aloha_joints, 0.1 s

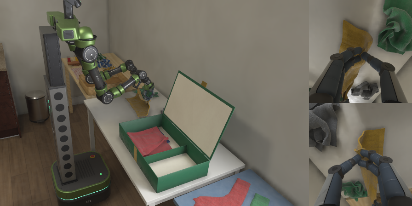R joints -11 13 101 -15 -75 -159, 595 -146 140, 1 0 -100, -98 18 -1, 0, tips 0 -7 145, 12 8 147, -12 -1 140. L joints -16 14 99 -17 -76 -156, 594 109 140, 0 0 -100, 98 18 0, 0, tips 0 10 144, 12 -5 147, -12 -4 147. Torso joints 678. Base. Camera -331 -1954 1185, 42 77 -47, 89 -46 5
[-0.272, 0.246, 1.725, -0.290, -1.329, -2.716, 0.00, 0.000, 0.010, 0.144, 0.012, -0.005, 0.147, -0.012, -0.004, 0.147, -0.198, 0.225, 1.755, -0.254, -1.316, -2.780, 0.00, 0.000, -0.007, 0.145, 0.012, 0.008, 0.147, -0.012, -0.001, 0.140, 0.678, 0.000, 0.000, 0.000]

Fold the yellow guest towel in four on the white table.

[-0.257, 0.206, 1.759, -0.287, -1.300, -2.724, 0.00, 0.000, -0.019, 0.127, 0.012, 0.020, 0.133, -0.012, 0.020, 0.133, -0.194, 0.176, 1.798, -0.253, -1.286, -2.785, 0.00, 0.000, 0.021, 0.126, 0.012, -0.019, 0.134, -0.012, -0.006, 0.137, 0.678, 0.000, 0.000, 0.000]
